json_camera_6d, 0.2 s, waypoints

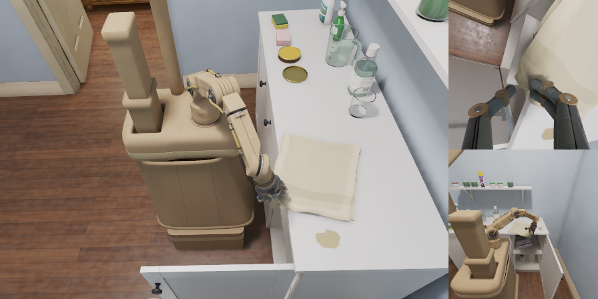R 156 146 968, 32 47 82, 86 -50 -5, 18, tips 0 -17 122, 10 16 123, -10 15 123. Camera 1749, -4 -61 -79
{"arm": {"position": [0.156, 0.146, 0.968], "rotation": [-0.393, -0.726, 0.564, 0.862, -0.504, -0.049], "gripper": 0.018, "thumb": [0.000, -0.017, 0.122], "index": [0.010, 0.016, 0.123], "middle": [-0.010, 0.015, 0.123]}}

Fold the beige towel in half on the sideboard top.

{"arm": {"position": [0.160, 0.122, 0.945], "rotation": [-0.393, -0.726, 0.564, 0.862, -0.504, -0.048], "gripper": 0.040, "thumb": [0.000, -0.027, 0.122], "index": [0.010, 0.026, 0.124], "middle": [-0.010, 0.027, 0.123]}}
